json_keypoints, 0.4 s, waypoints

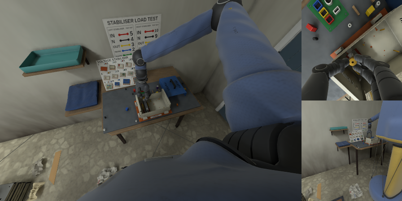R 666 -127 898, -1 1 -100, -69 -72 0, 10, tips 0 -18 176, 15 16 178, -15 14 177. Base. Head -17 53. Camera 129 -28 1571, 58 -18 -80, -30 -96 0
{"arm": {"points": [667.1, -127.9, 1018.4, 676.4, -116.2, 898.4, 655.7, -138.0, 898.4], "thumb": [0.0, -17.5, 176.2], "index": [15.2, 15.6, 177.7], "middle": [-15.2, 14.4, 177.4]}, "base": [0.0, 0.0, 0.000], "head": [-0.300, 0.918]}

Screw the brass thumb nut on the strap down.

{"arm": {"points": [668.2, -129.1, 1019.3, 677.9, -128.5, 899.3, 657.9, -129.0, 899.3], "thumb": [0.0, 2.5, 166.8], "index": [15.2, -0.5, 171.0], "middle": [-15.2, 0.4, 171.1]}}
